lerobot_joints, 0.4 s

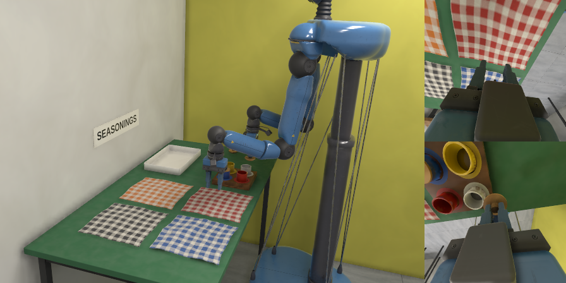R joints -38 -9 120 0 -111 37, 312 -40 918, 0 -1 -100, 1 -100 1, 16. L joints 34 1 109 0 -111 -124, 376 417 922, 1 0 -100, -100 0 -1, 40. Torso joints 764. Base. Camera -34 1864 1614, 27 -91 -31, -95 -29 4
{"right_j1.pos": -37.5, "right_j2.pos": -8.8, "right_j3.pos": 119.6, "right_j4.pos": -0.4, "right_j5.pos": -110.7, "right_j6.pos": 37.0, "right_grip.pos": 17, "left_j1.pos": 34.3, "left_j2.pos": 1.5, "left_j3.pos": 109.5, "left_j4.pos": 0.2, "left_j5.pos": -110.7, "left_j6.pos": -124.2, "left_grip.pos": 43, "t1.pos": 764.1, "forward.pos": 0.0, "left.pos": 0.0, "turn_left.pos": 0.0}

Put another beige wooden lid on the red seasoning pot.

{"right_j1.pos": -47.0, "right_j2.pos": -0.5, "right_j3.pos": 111.4, "right_j4.pos": -0.1, "right_j5.pos": -110.9, "right_j6.pos": 46.6, "right_grip.pos": 10, "left_j1.pos": 34.3, "left_j2.pos": 1.5, "left_j3.pos": 109.5, "left_j4.pos": 0.2, "left_j5.pos": -110.7, "left_j6.pos": -124.2, "left_grip.pos": 43, "t1.pos": 764.1, "forward.pos": 0.0, "left.pos": 0.0, "turn_left.pos": 0.0}
